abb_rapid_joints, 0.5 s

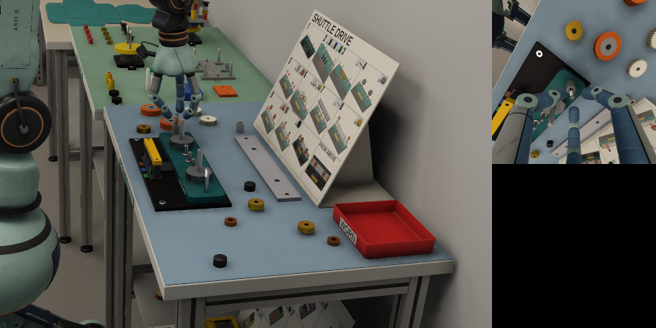R joints -18 -14 127 -6 50 12, 302 90 78, 10 2 -99, 98 16 11, 28, tips 0 -22 146, 19 11 147, -19 11 146. Torso joints 147. Base. Camera -41 -1401 639, 29 87 -40, 95 -29 8
MoveAbsJ [-18.1,-14.2,127.0,-5.7,50.4,11.6], vmax, fine, tool0;
g_MoveTo 28.2;
Set_thumb [0.0,-22.0,146.4];
Set_index [19.2,10.7,146.7];
Set_middle [-19.3,11.2,146.5];
Set_torso [147.0];
Set_base [0.0,0.0,0.0];

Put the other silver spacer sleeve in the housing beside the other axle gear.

MoveAbsJ [-18.4,1.4,103.1,-4.3,62.6,10.5], vmax, fine, tool0;
g_MoveTo 28.6;
Set_thumb [0.0,-22.4,146.5];
Set_index [19.8,11.0,146.7];
Set_middle [-19.5,11.2,146.4];
Set_base [-0.1,0.0,0.0];
